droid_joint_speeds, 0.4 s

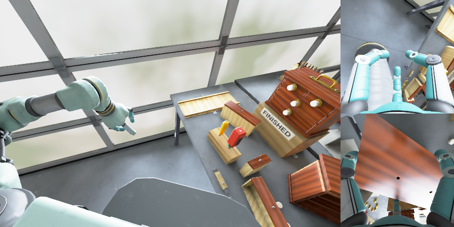R joints 87 83 -99 70 122 -93 -62, 373 -670 999, 0 0 -100, 24 97 0, 142, tips 0 -88 141, 79 43 141, -79 43 141. L joints 60 66 -60 136 105 -104 -88, 405 268 1050, 28 -14 -95, 95 -8 29, 43, tips 0 30 147, 26 -15 147, -26 -15 147. Torso joints 477. Base. Head 13 47. Camera 102 17 1512, 66 16 -73, 23 -97 0

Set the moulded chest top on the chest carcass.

[-0.08, 0.03, -0.01, -0.03, 0.03, 0.18, -0.14, 0.00, 0.000, 0.000, 0.000, 0.000, 0.000, 0.000, 0.000, 0.000, 0.000, 0.00, 0.00, 0.00, 0.00, 0.00, 0.00, 0.00, 0.70, 0.000, 0.000, 0.000, 0.000, 0.000, 0.000, 0.000, 0.000, 0.000, 0.000, 0.000, 0.000, 0.000, 0.00, 0.00]
